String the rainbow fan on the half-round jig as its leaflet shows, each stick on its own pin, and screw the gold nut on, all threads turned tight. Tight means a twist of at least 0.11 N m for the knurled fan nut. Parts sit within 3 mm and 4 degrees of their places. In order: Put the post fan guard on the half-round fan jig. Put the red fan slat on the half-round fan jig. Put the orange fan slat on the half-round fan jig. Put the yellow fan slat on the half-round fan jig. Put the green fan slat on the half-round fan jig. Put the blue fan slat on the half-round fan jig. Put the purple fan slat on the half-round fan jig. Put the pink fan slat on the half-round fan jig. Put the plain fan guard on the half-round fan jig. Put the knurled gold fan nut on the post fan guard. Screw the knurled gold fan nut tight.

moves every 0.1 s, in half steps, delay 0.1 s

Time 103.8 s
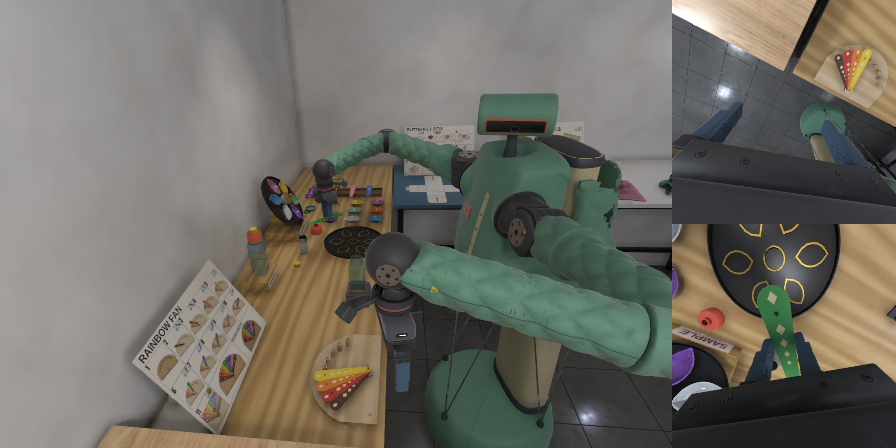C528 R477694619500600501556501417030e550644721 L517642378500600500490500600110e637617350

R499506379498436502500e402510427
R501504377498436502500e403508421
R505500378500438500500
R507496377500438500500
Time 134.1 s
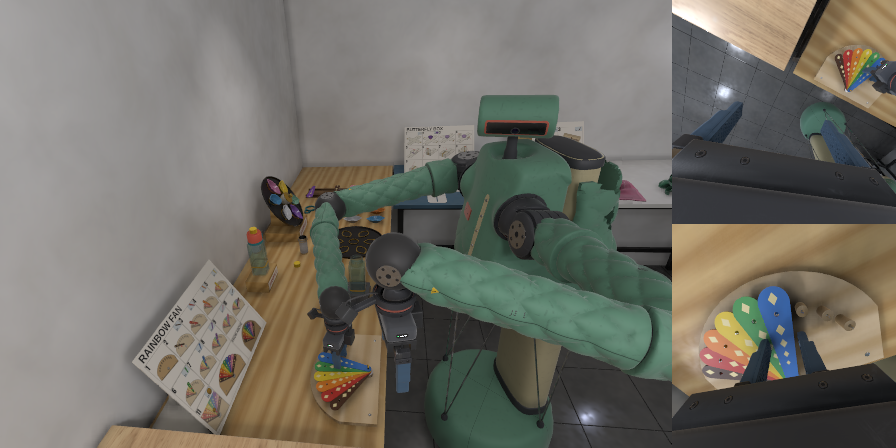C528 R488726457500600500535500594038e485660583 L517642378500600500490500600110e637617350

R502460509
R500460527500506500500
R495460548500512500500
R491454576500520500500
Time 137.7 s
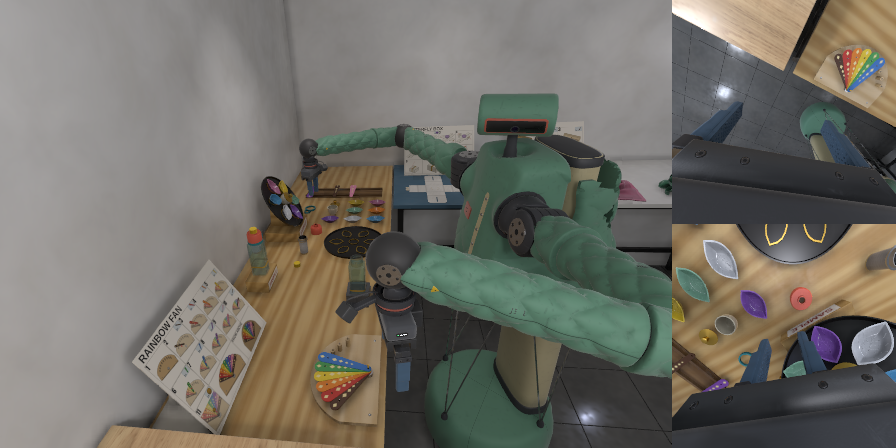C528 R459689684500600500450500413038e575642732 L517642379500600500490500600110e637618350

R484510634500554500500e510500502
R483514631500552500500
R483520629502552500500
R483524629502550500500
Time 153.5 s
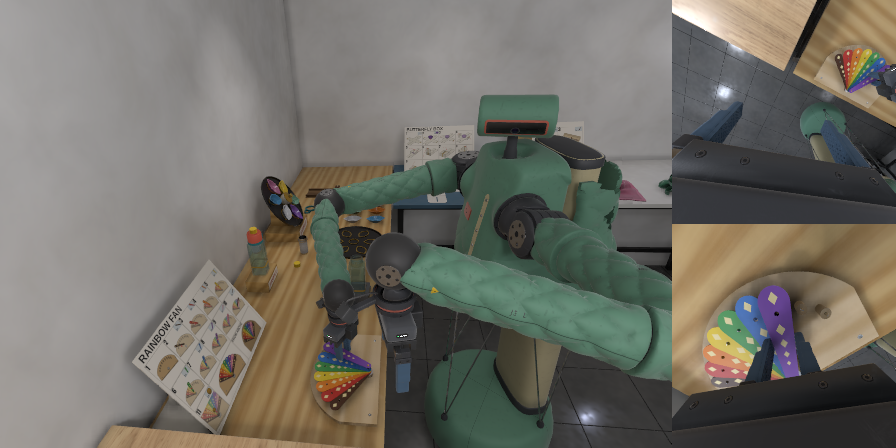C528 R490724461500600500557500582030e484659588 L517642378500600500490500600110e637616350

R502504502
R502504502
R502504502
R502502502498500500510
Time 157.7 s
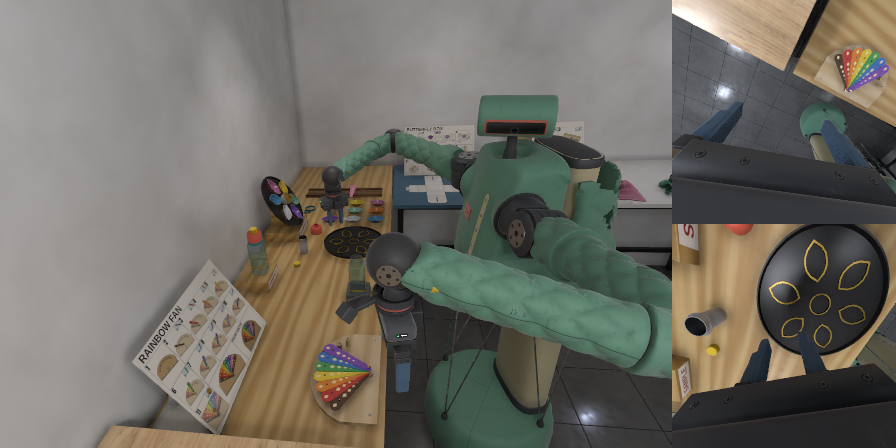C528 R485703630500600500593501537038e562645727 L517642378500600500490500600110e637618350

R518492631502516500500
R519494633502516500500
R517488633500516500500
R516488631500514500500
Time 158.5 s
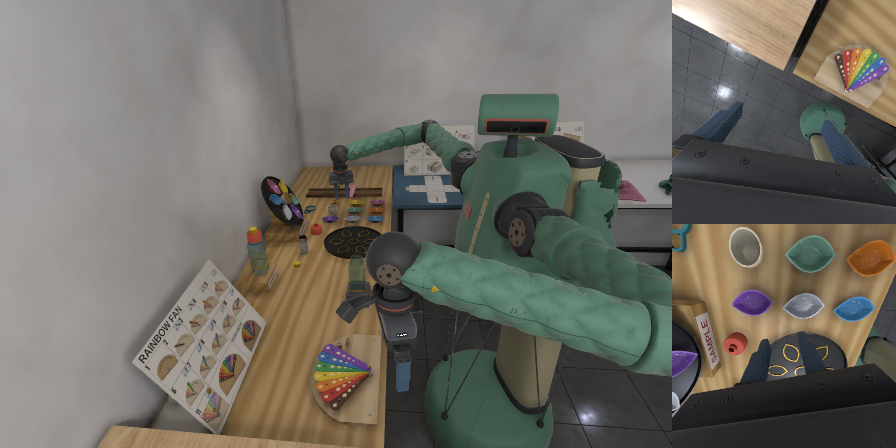C528 R493699687499600499599501514038e606641739 L517642379500600500490500600110e637617350

R516492629500514500500e549502503
R516496629500514500500e545500502
R518502629502512500500
R518506631502512500500
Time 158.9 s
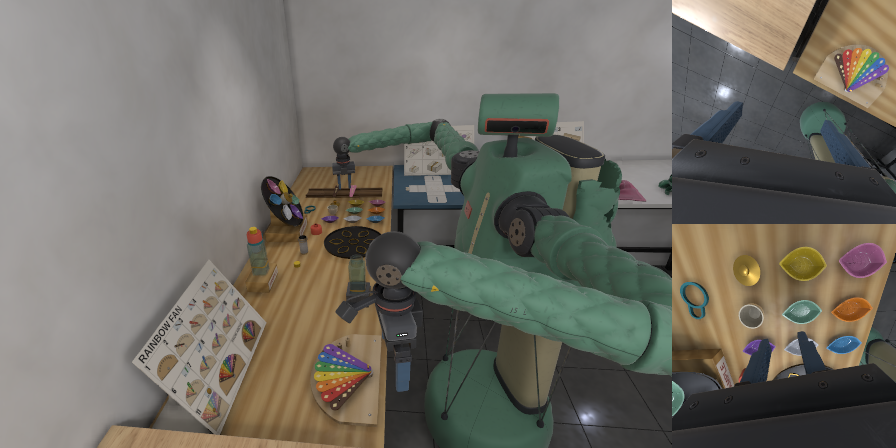C528 R496699715500600499600500504038e619641739 L517642379500600500490500600110e637617350

R518512629502512500500
R520520628502512500500e518502500
R519524625502510500500e508506500
R518530619502510500500e500502500
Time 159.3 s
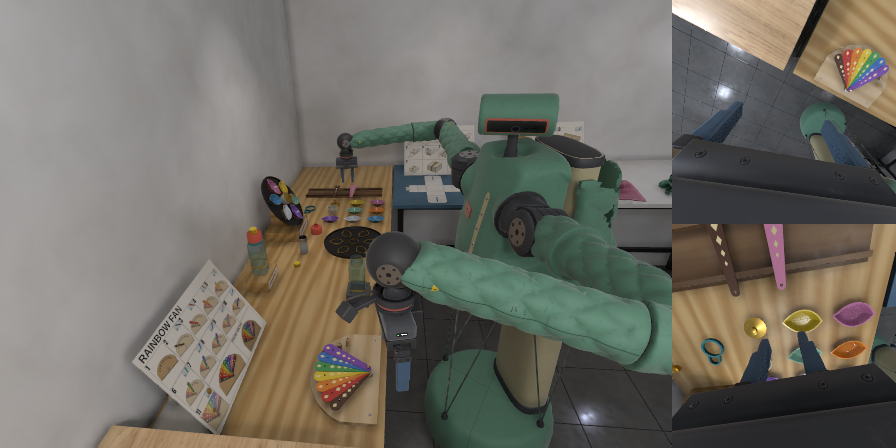C528 R501703744500600500600500495038e626640739 L517642379500600500490500600110e636617350

R518534613502508500500e494500501
R518534601502506500500
R516530584502506500500
R512528564
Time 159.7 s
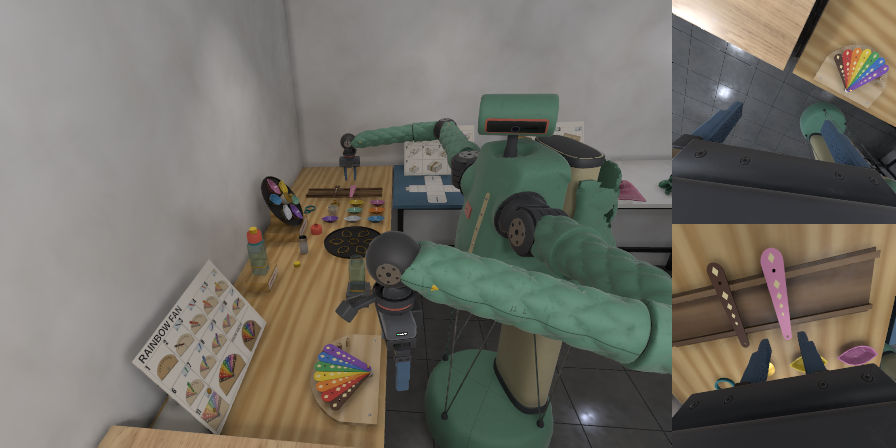C528 R505710768500600500599500489038e627640739 L517642379500600500490500600110e636616350

R509526549500504500500
R505524532
R504524517
R503520507
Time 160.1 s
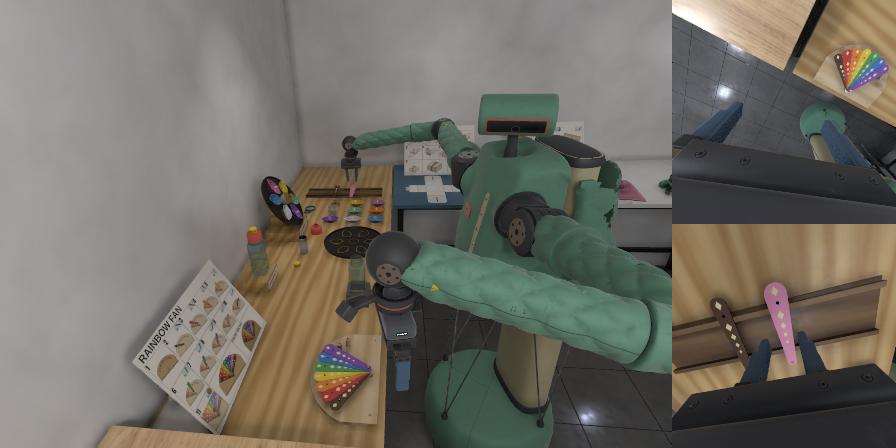C528 R506717777500600499599500487038e625640739 L517642379500600500490500600110e636617350

R502518500
R500512498
R500506498
R502502498
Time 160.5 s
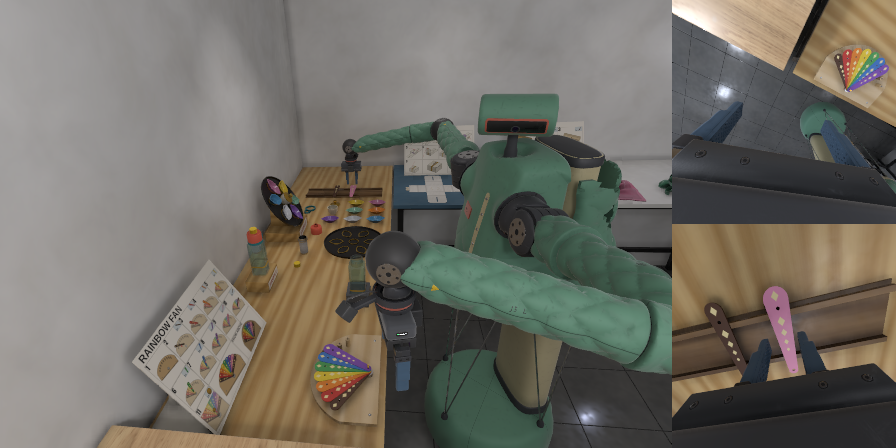C528 R506721778500600500599500487038e623640739 L517642379500600500490500600110e636617350

R502502498
hold
hold
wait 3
R503494495
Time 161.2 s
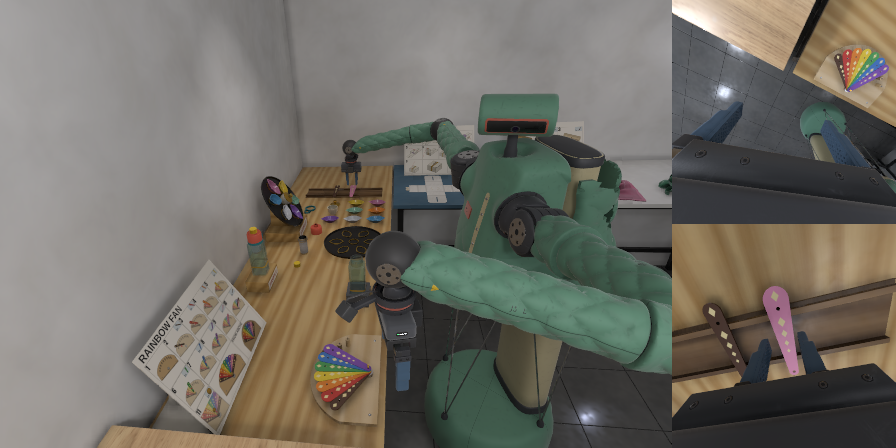C528 R506722778500600500599500487038e623640739 L517642379500600500490500600110e636617350

hold
R501496496
hold
hold
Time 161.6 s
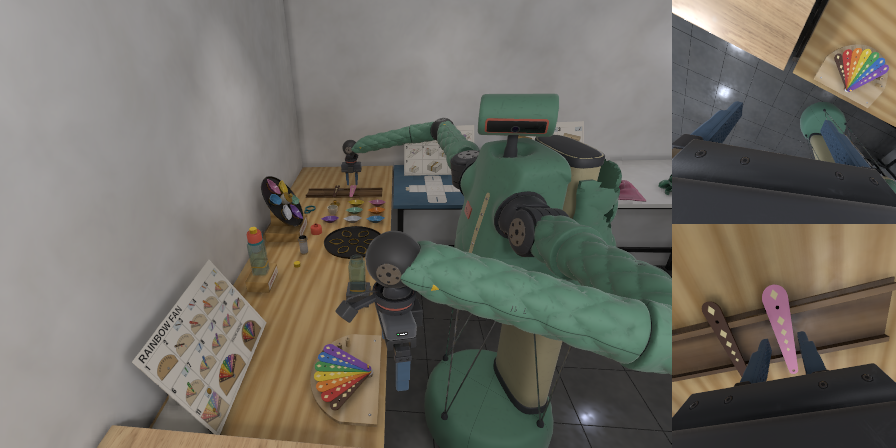C528 R506722778500600500599500487038e623640739 L517642379500600500490500600110e637617350

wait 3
R504502499
R504510499e496508501
R504516499
R502518498
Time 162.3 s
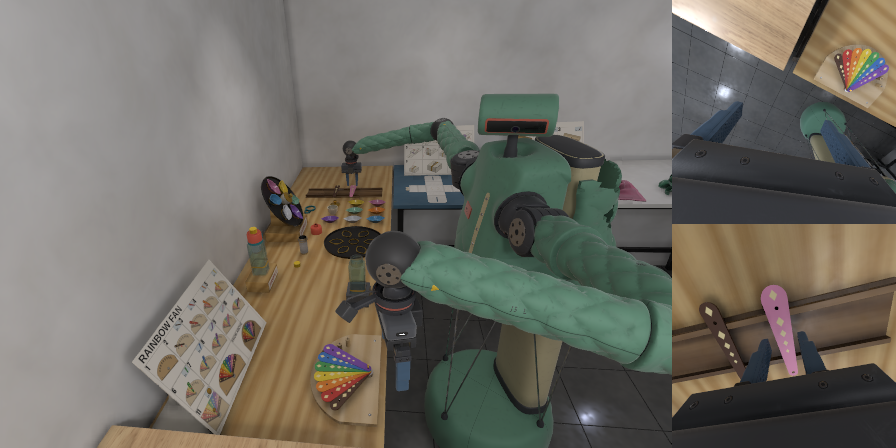C528 R507724778500600500599500487038e623640739 L517642379500600500490500600110e636617350

R502520498
R502518498
R502514498
R502510500
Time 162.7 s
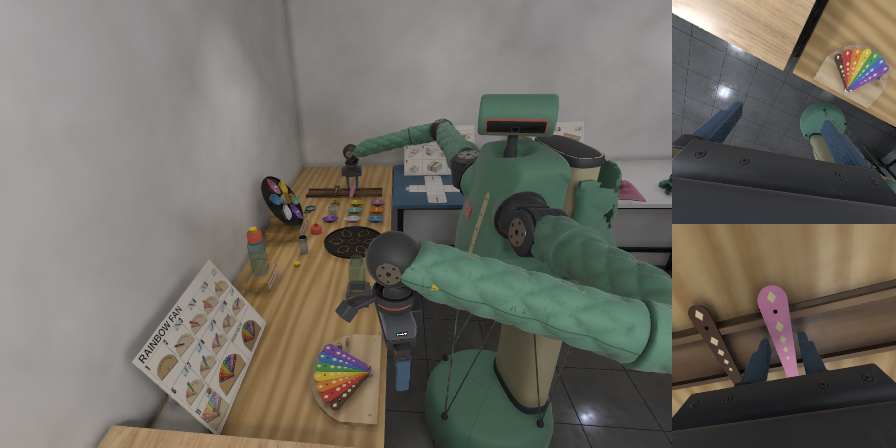C528 R507729778500600500599500487038e622641739 L517642379500600500490500600110e636617350

R502506500
R502502498
hold
hold
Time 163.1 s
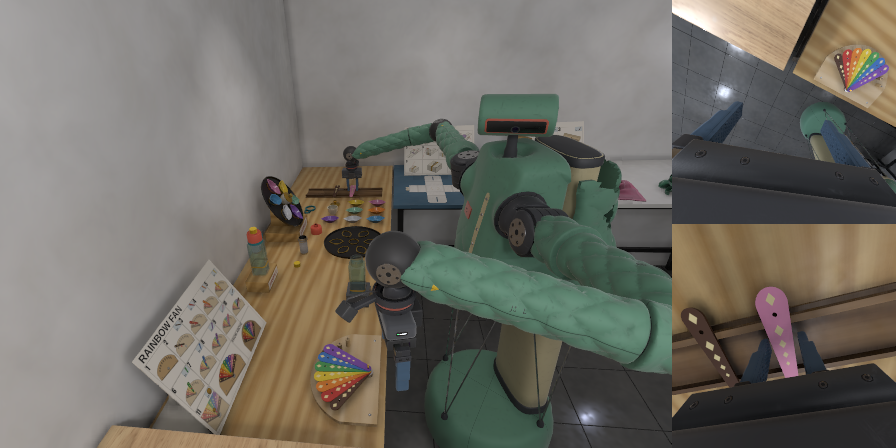C528 R507731778500600500599500487038e622641739 L517642379500600500490500600110e636617350

R500496498502500500496
hold
hold
R502496498500502502496
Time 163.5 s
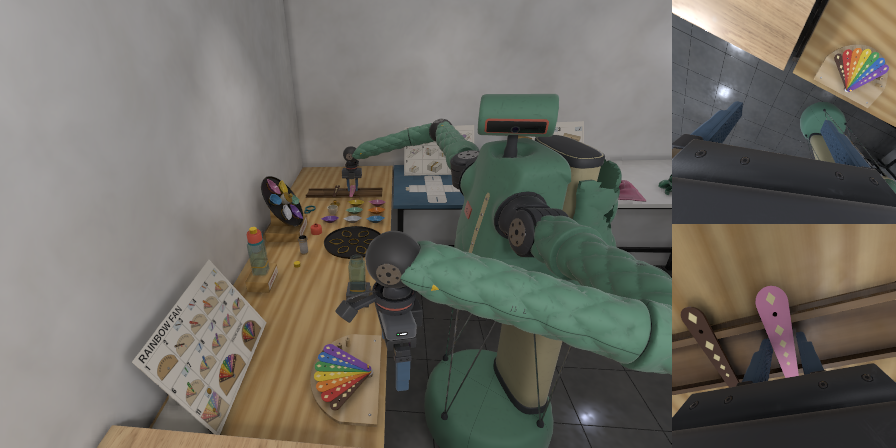C528 R507731778500600500599500487034e622641739 L517642379500600500490500600110e637617350

hold
R502496498500500500496
hold
R502496500500500500496
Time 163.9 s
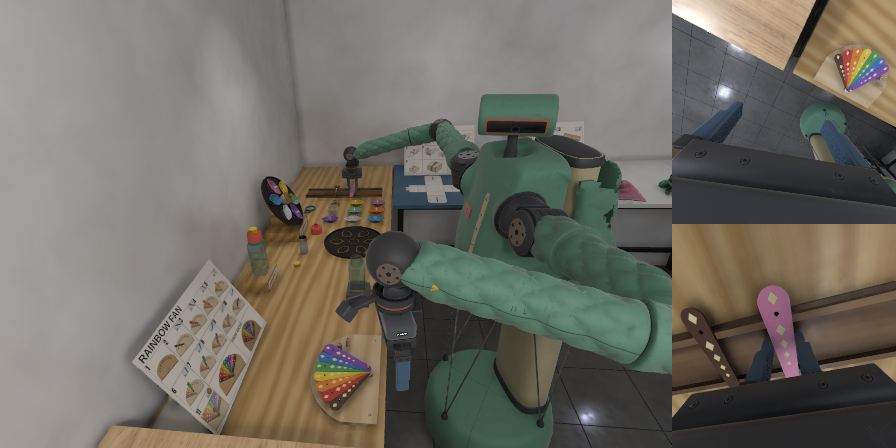C528 R507731778500600500599500486030e622641739 L517642379500600500490500600110e637617350

R502494500
R502490498
R502484498
R502476498
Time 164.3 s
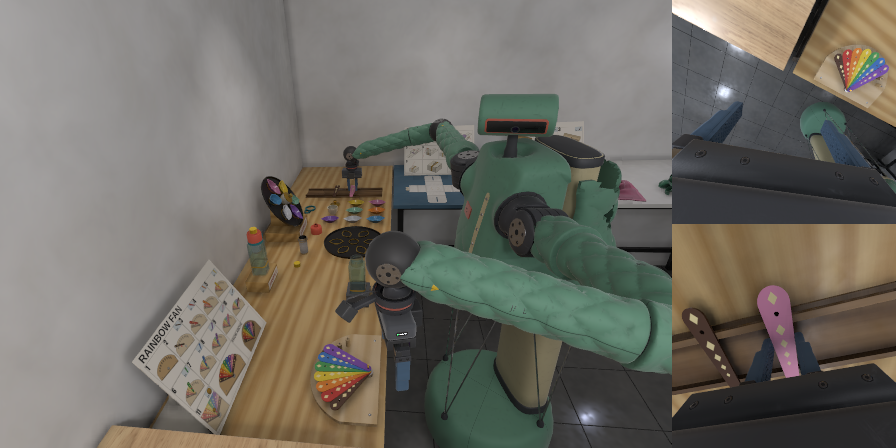C528 R507731778500600500599500486030e622640739 L517642379500600500490500600110e637617350

R502470498
R502468498
R500470498
R500476498
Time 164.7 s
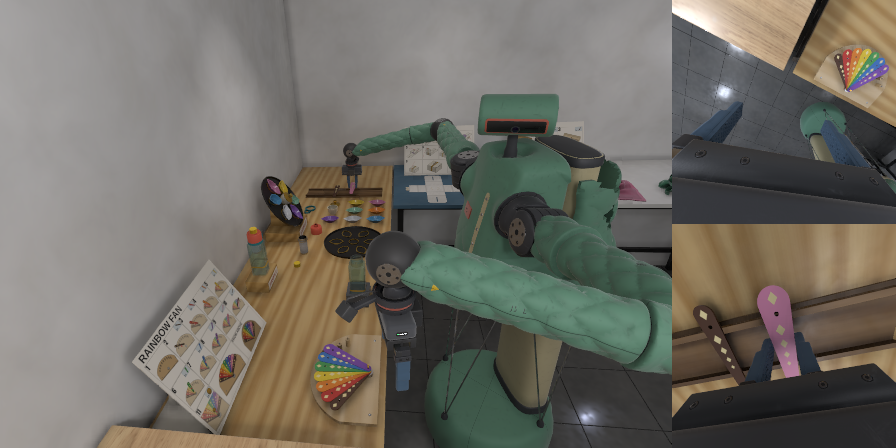C528 R507726778500600500599500486030e623640739 L517642379500600500490500600110e637617350

R500482498
hold
R502494498
hold
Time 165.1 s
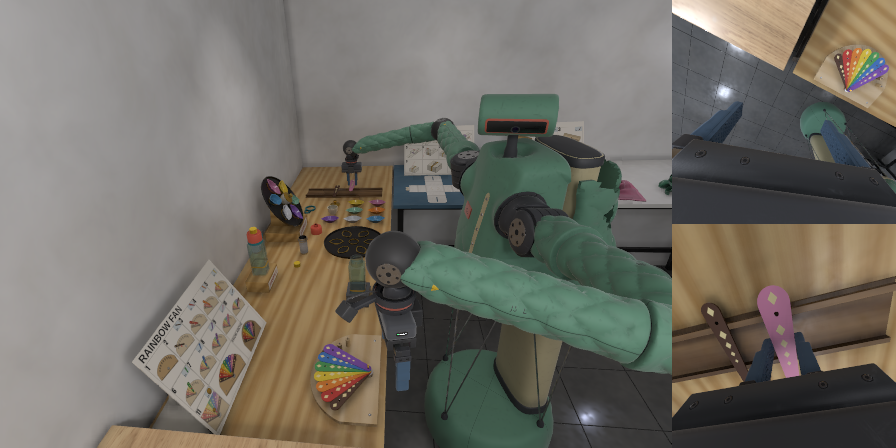C528 R507722778500600500599500486030e624640739 L517642379500600500490500600110e636616350

hold
R502478492
R500460484500498500500e504504501
R499446461e508506500
R496442436500496500500e510504500
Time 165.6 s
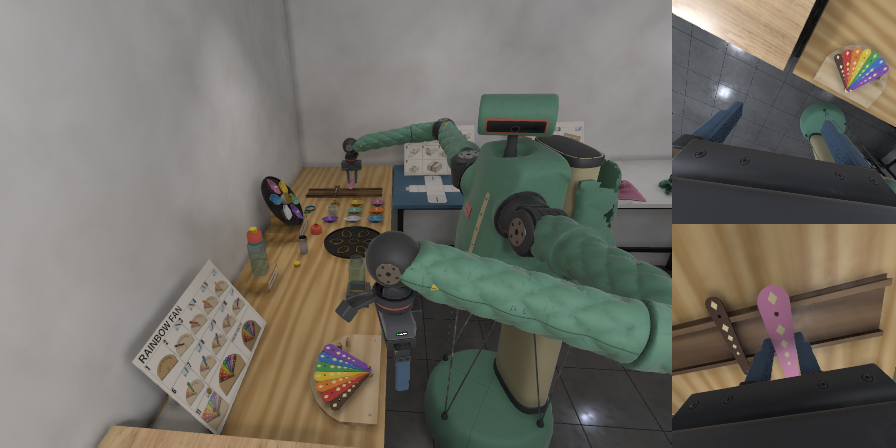C528 R506717775500600500599500487030e625640739 L517642379500600500490500600110e636617350

R494444410500494500500
R490448391500494500500
R490456381498494500500
R491462377498492500500e494502501
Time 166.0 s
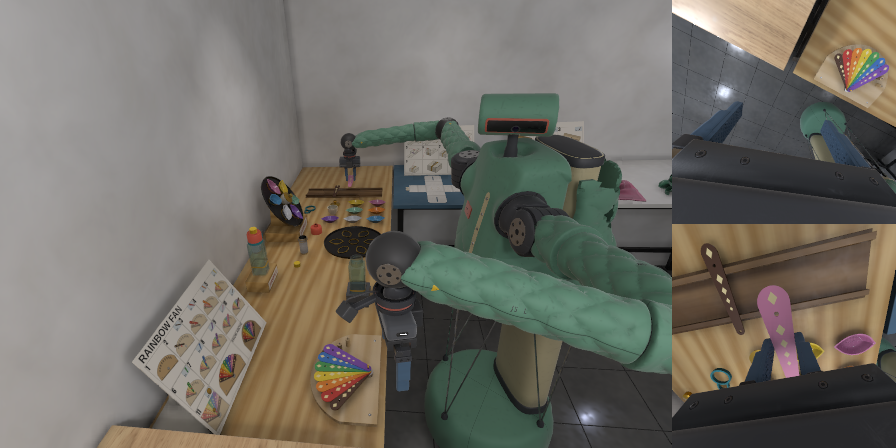C528 R504706755500600501600501491030e629639739 L517642379500600500490500600110e637616350

R492468373498492500500e487506501
R490474373498492500500e479504501
R490480371498490500500e471502502
R494486372500490500500e467500501
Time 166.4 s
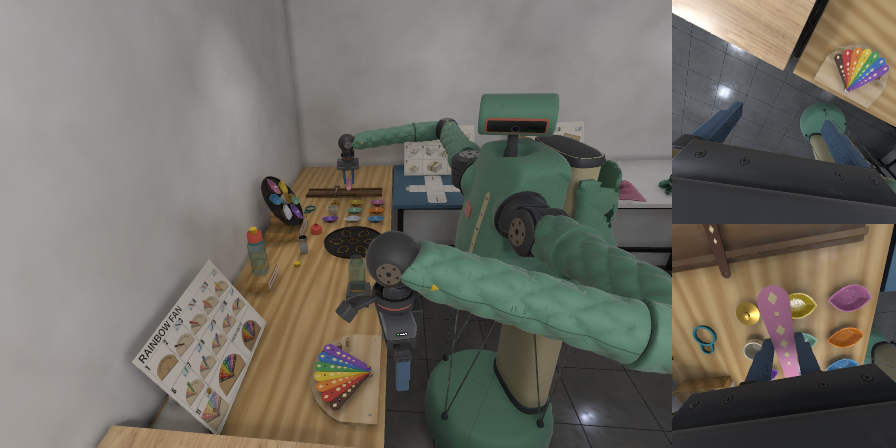C528 R501700728500600500600500497030e628640739 L517642379500600500490500600110e636616350

R495488370500490500500e458504503
R493490369498490500500
R490492371498490500500
R492496373498490500500
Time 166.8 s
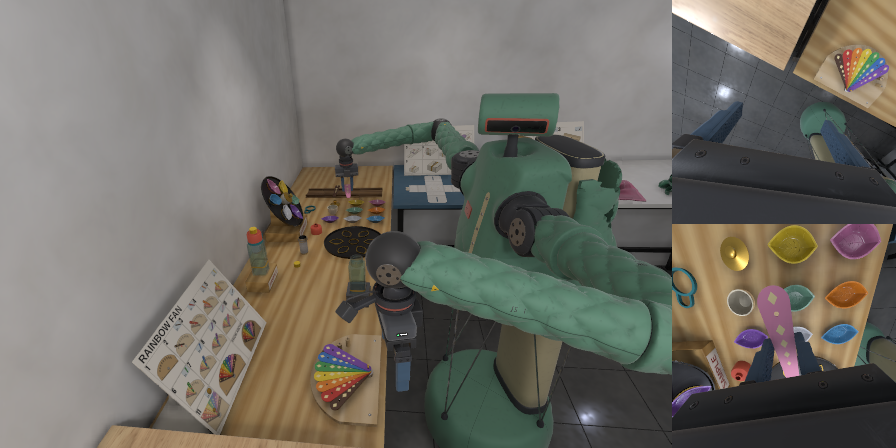C528 R499698700500600501600500505030e620640739 L517642379500600500490500600110e636616350

R490498371498488500500
R489498375500488500500
R485498374500488500500
R484500371498488502500
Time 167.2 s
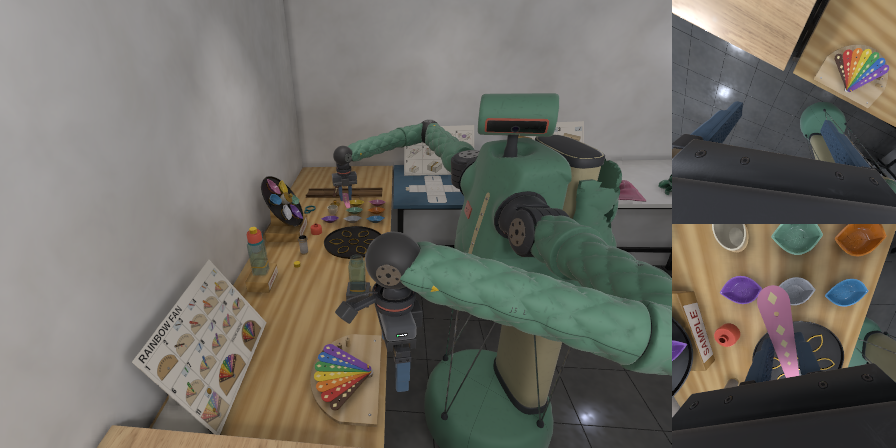C528 R496698672500600501599500513030e606641739 L517642379500600500490500600110e636616350

R483500375498490502500
R483496377500488500500
R481496375500488500500e376508466
R481498375498488500500e378504460
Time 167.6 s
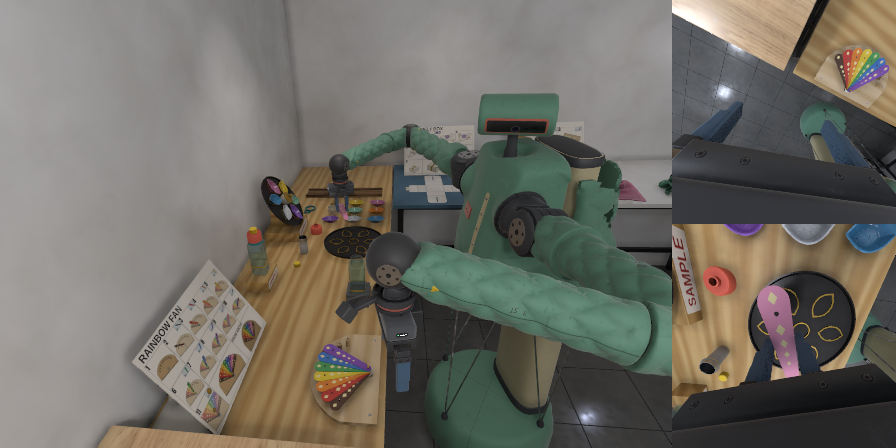C528 R492698644500600501598500522030e583643735 L517642379500600500490500600110e637617350

R479496374498488500500e372504449
R477496374500488500500e368504439
R477494376500488500500
R477496376498488502500
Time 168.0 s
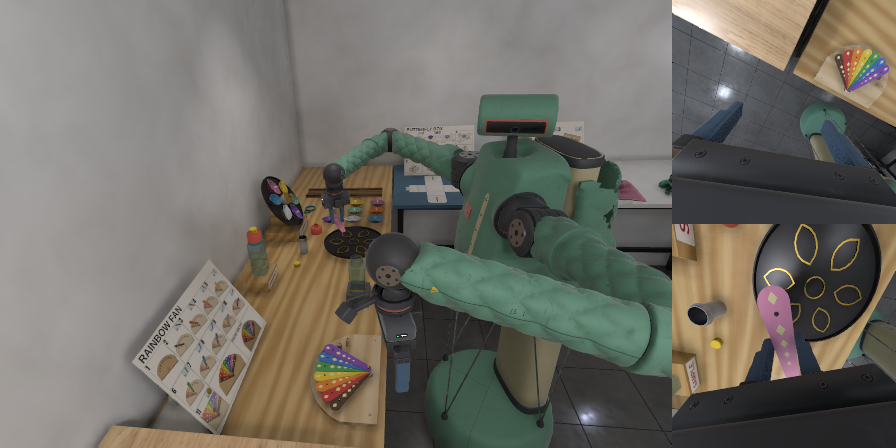C528 R486698616500600501595500531030e557644725 L517642378500600500490500600110e637617350

R476494380498488502500
R476494378500488500500e383504410
R474494377500488500500e388500405
R476492380500488502500e398500399
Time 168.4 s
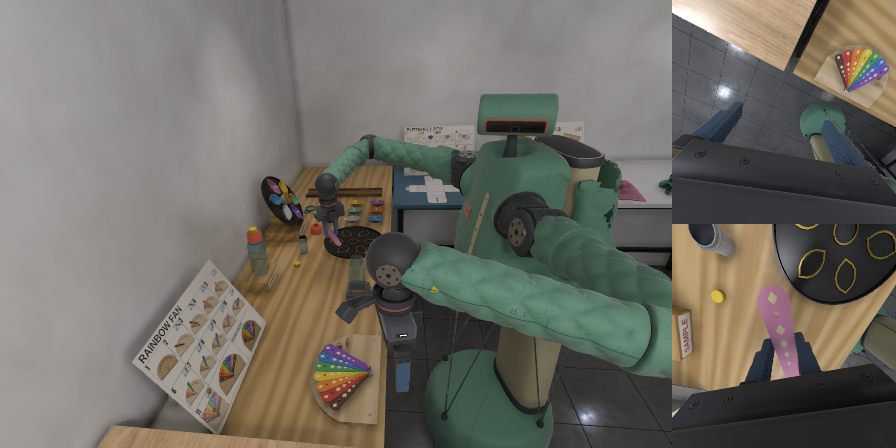C528 R480697589500600501592499539030e531645708 L517642378500600500490500600110e637617350

R476492380498488502500e405506394
R479490376498488502500e409502387
R485496376498488500500e415502385
R491496377500490500500
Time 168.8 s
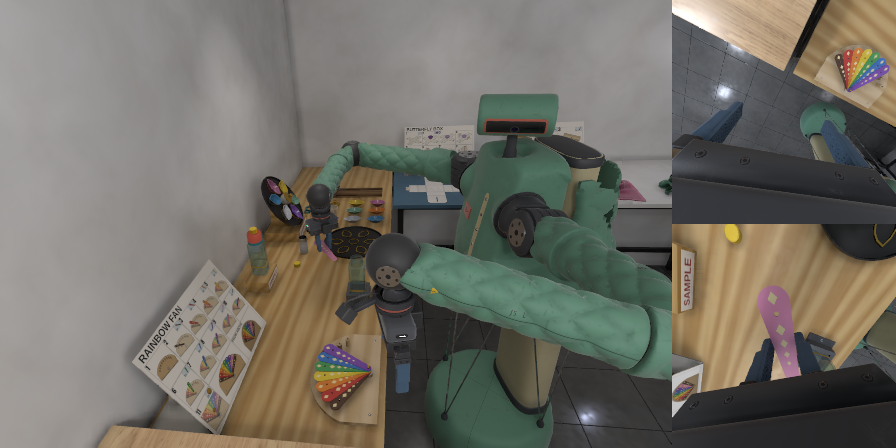C528 R474696562500600500588500547030e510644686 L517643378500600500490500600110e637618350

R502502375500490502500
R512506374498490502500
R519514379498490500500
R525520379498490500500
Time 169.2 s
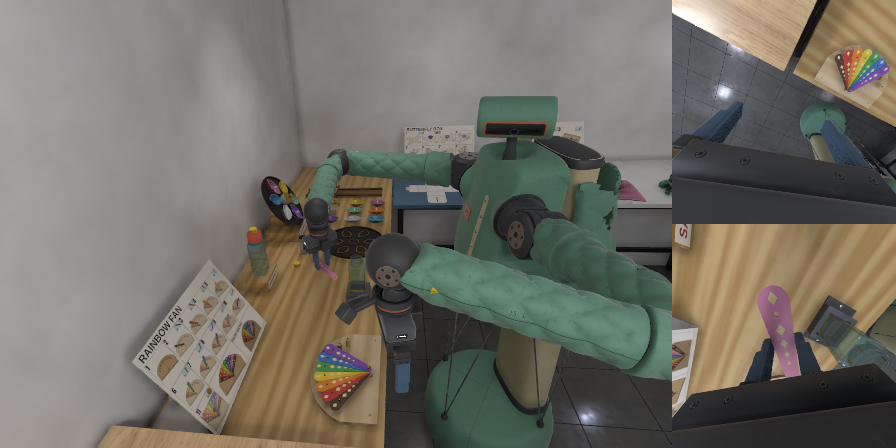C528 R475697534500600500584500554030e495645662 L517642378500600500490500600110e637617350

R529522381500490502500e460516376
R533524380500492502500e466512378
R535526383498492502500
R536530387498492500500
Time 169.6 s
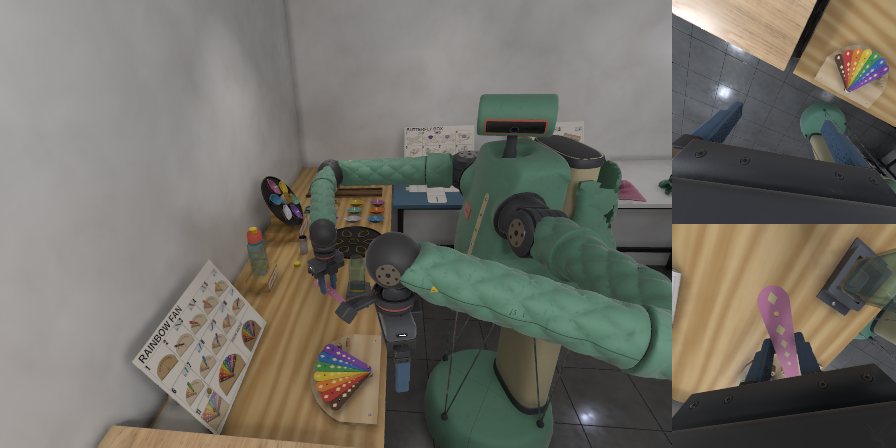C528 R480703507500600501580500559030e486647636 L517642378500600500490500600110e637617350

R536526387498492500500
R536526395500494500500
R530524412500496502500
R527522428498496502500
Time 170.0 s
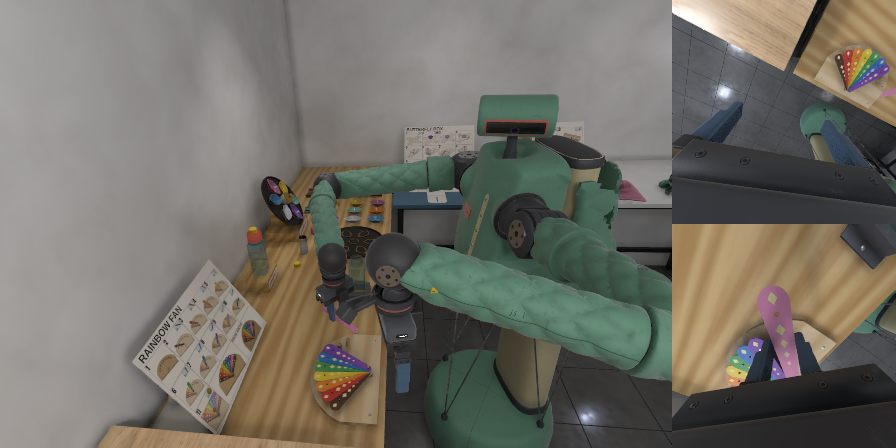C528 R487710483500600501577499564030e482652612 L517642378500600500490500600110e637617350

R521520443
R516518458500498500500
R512516472500498500500
R508518483
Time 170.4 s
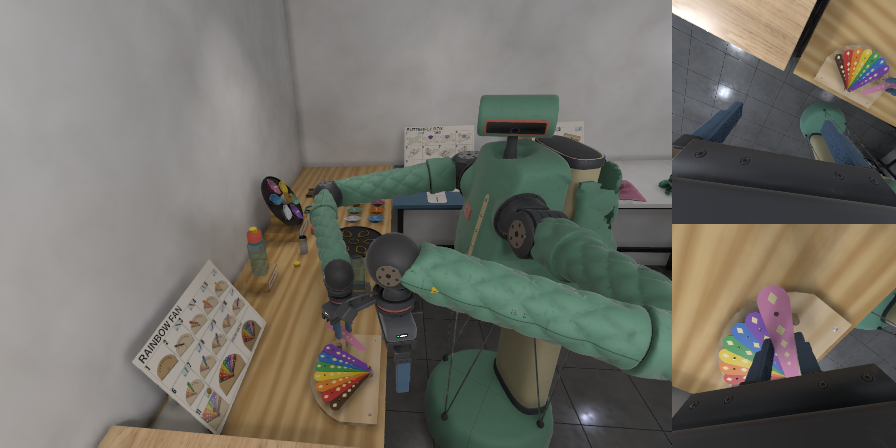C528 R491715471500600501576499565030e483655598 L517642378500600500490500600110e637616350

R503518495
R502518500
R502514502
R502508502
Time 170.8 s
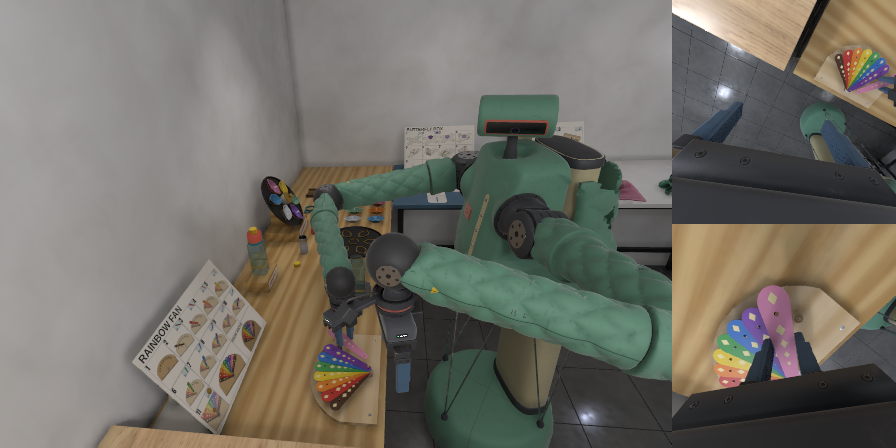C528 R492719469500600500576500565030e483657595 L517642378500600500490500600110e637616350

R502504502
R502502502
R502500502
hold
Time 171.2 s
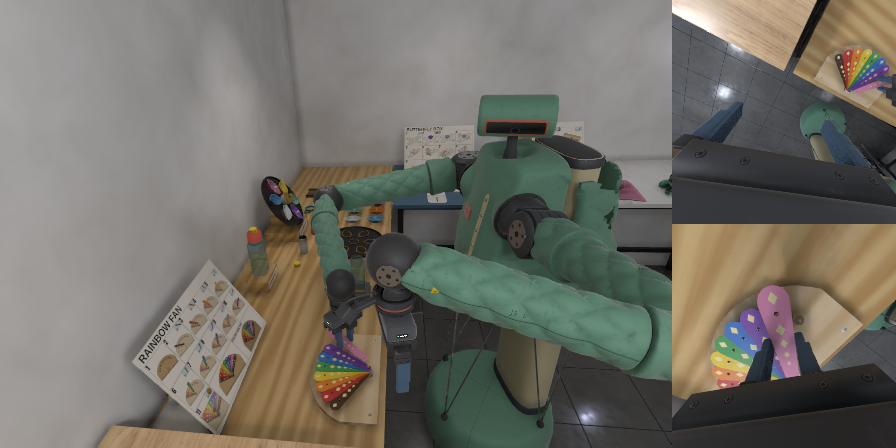C528 R491721469500600500576500565030e483658595 L517642378500600500490500600110e637617350

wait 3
R503498503
R503498505
hold
hold
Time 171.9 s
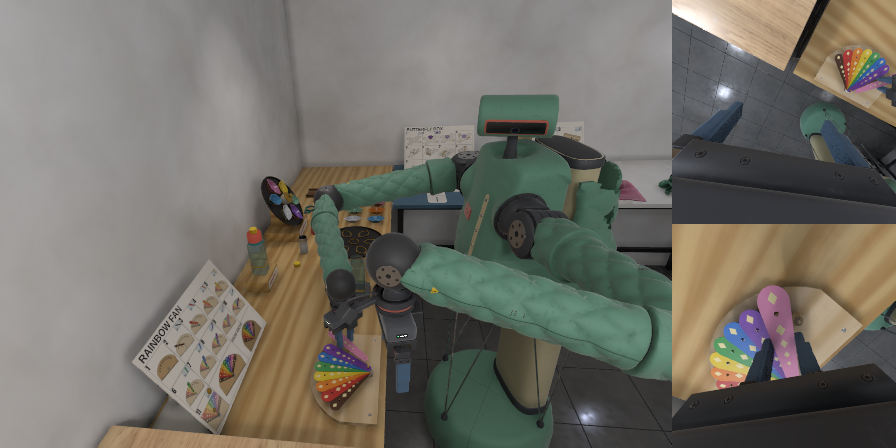C528 R492721470500600500576500565030e483658595 L517642378500600500490500600110e637617350

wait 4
R505496497
R506498493
R509498488
R510498484
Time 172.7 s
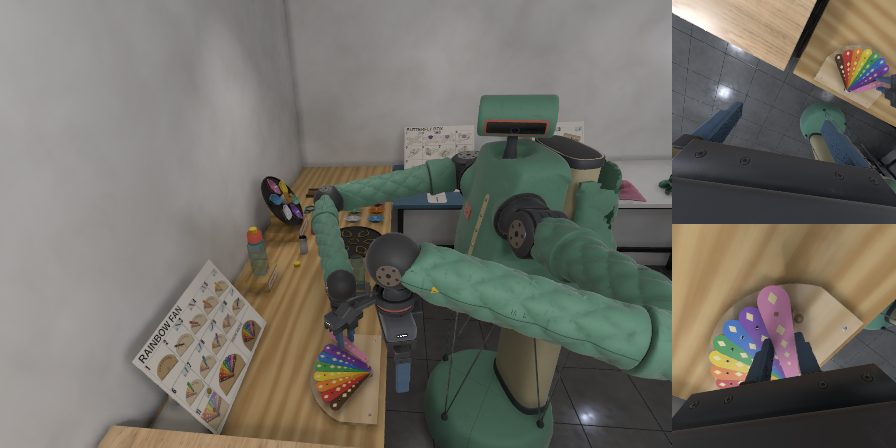C528 R492721468500600500576500565030e483658595 L517642378500600500490500600110e637617350

R507500485
R506502491
R504502499
R502502502
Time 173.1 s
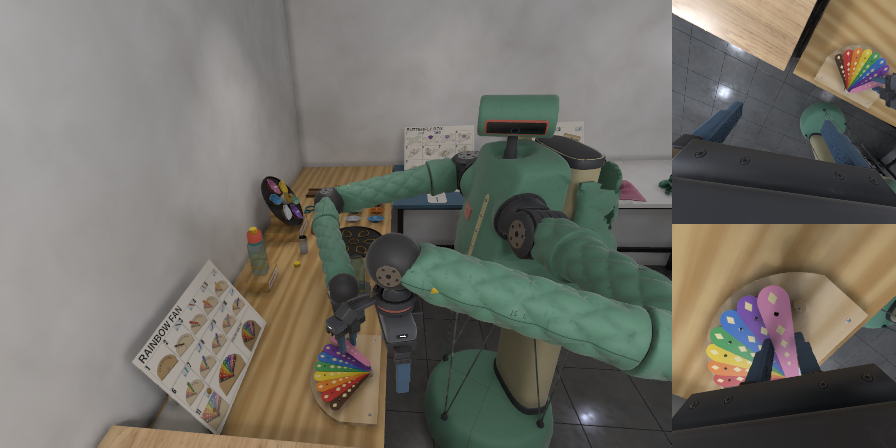C528 R494722465500600500576500565030e483659591 L517642378500600500490500600110e637617350

R502502502
R502502500
R502502500
hold
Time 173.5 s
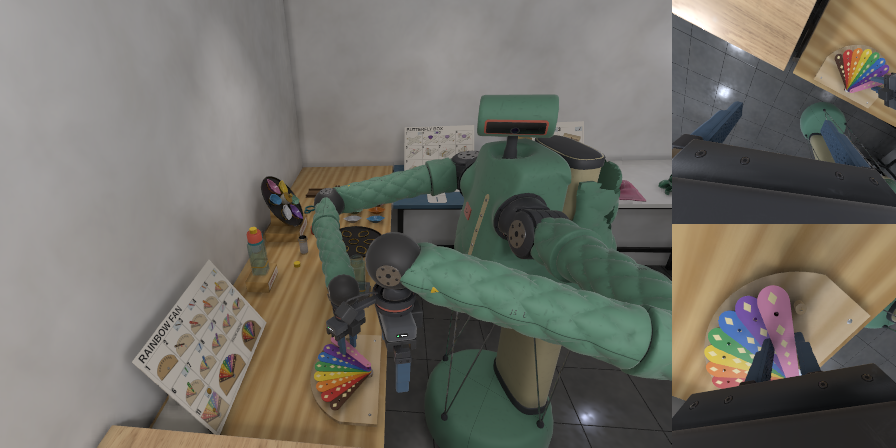C528 R494723465500600500576500565030e484660591 L517642378500600500490500600110e637616350

R502500502
R502502502
hold
hold
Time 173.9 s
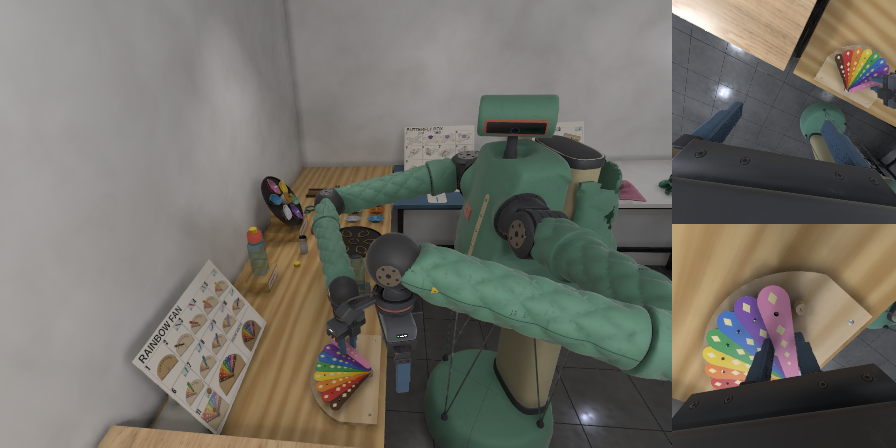C528 R494724465500600500576500565030e484660591 L517642378500600500490500600110e637616350

hold
R502500502
R502502502
R502504502
R502504502498500500510
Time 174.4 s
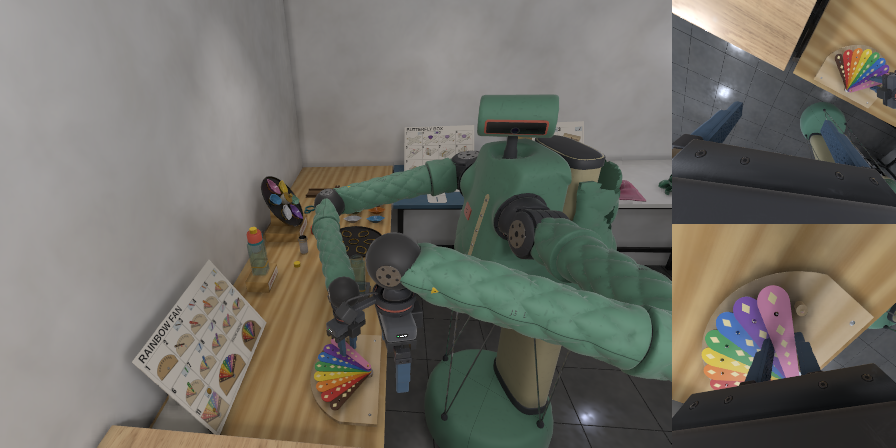C528 R493725465500600500576500565030e484661591 L517642378500600500490500600110e637617350

R502502502498500500508
hold
hold
hold
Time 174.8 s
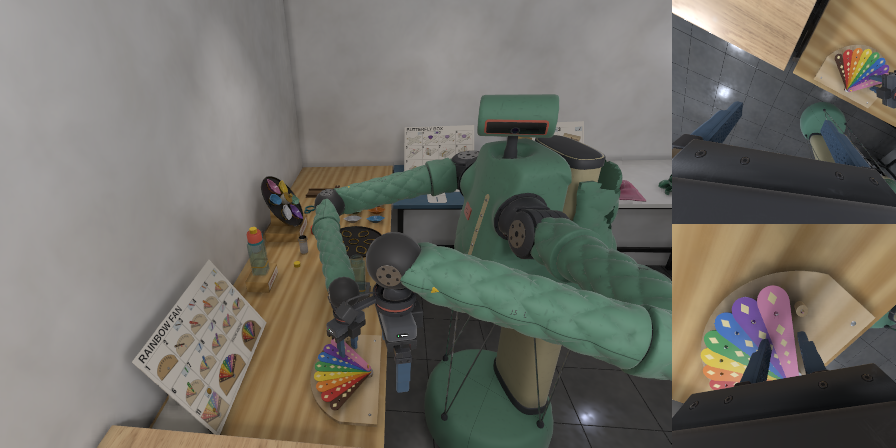C528 R494725465500600499576500565038e484661592 L517642378500600500490500600110e637616350

hold
R502484502
R502470502
R502458502
R500456508
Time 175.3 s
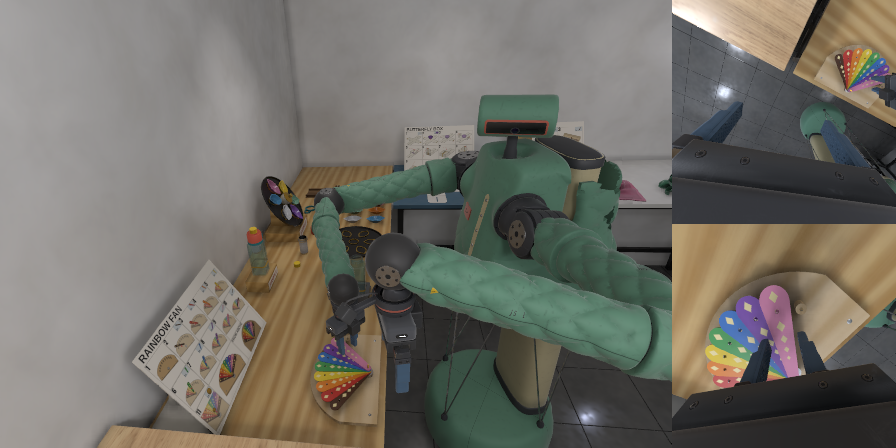C528 R493722465500600500576500565038e484660592 L517642378500600500490500600110e637616350

R493458529500502500500
R487458550
R478452577500504500500
R472450598500506500500
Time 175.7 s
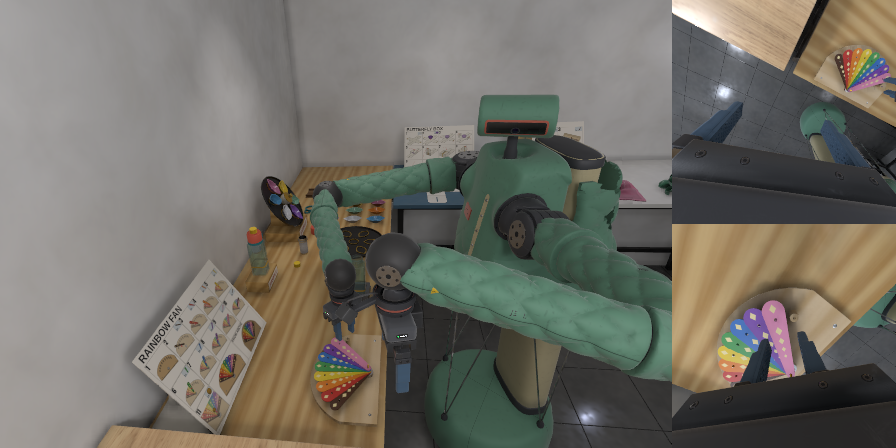C528 R491713473500600500576500564038e483655597 L517642378500600500490500600110e637616350

R472454613500506500500
R471458619502506500500
R473462621502508500500
R474468625500508500500
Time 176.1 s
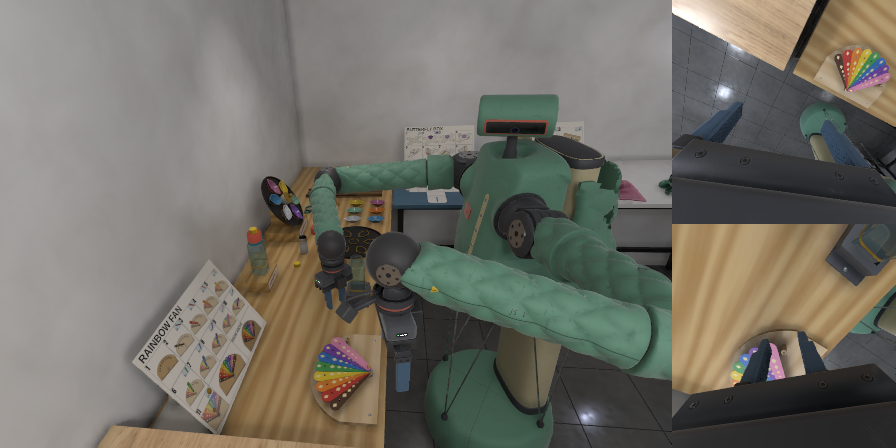C528 R485703497499600500580501561038e483649621 L517642379500600500490500600110e637617350

R477476630500510500500
R479482631500510500500
R483488631502510498500
R487494630502510498500e543496608
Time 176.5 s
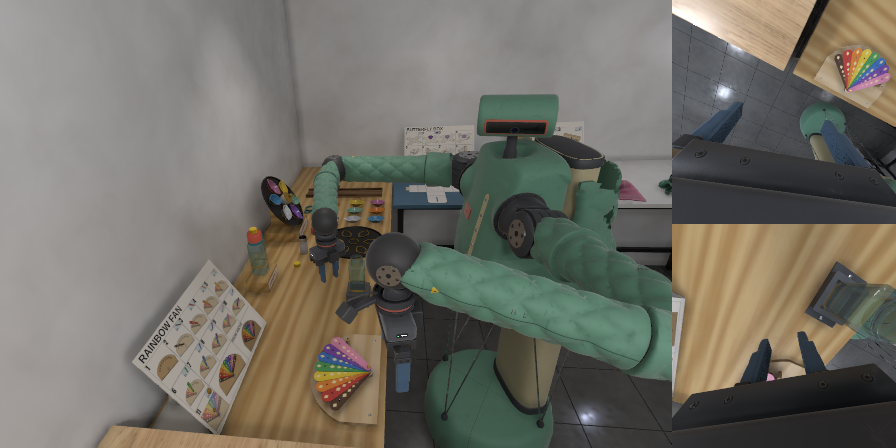C528 R480699525499600499584501555038e490647649 L517642378500600500490500600110e637617350

R489500631500510500500e551498608
R491502631500510500500e559498612
R494504634500510500500
R496506634502510500500
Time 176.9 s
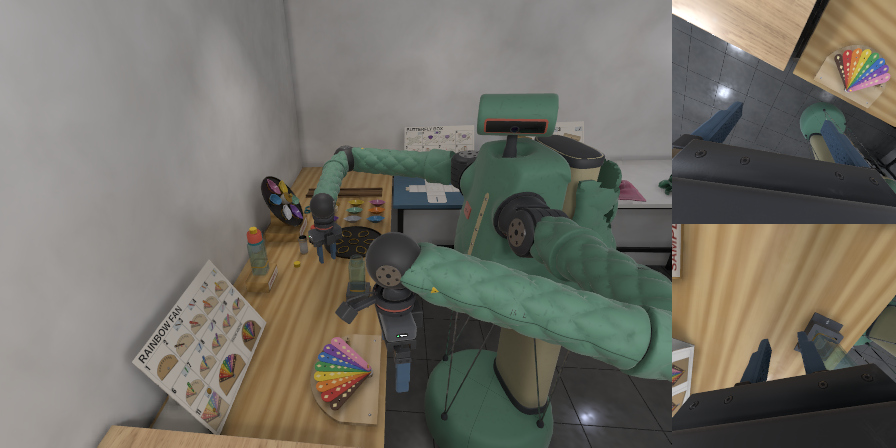C528 R478699554500600499588501548038e502646675 L517642378500600500490500600110e637618350

R497504631502512500500
R499508631500512500500
R501506633500512500500e586498589
R501504631500512500500e588496581
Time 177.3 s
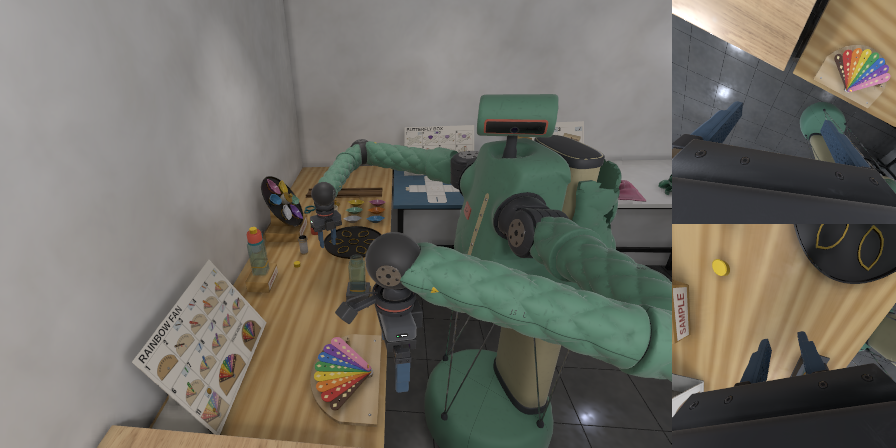C528 R478701582499600500591501541038e521647698 L517642378500600500490500600110e637618350

R503500634500512500500e595498579
R505502634500512498500e594496573
R503498634502512500500e593492562
R503498630502512500500e592500556
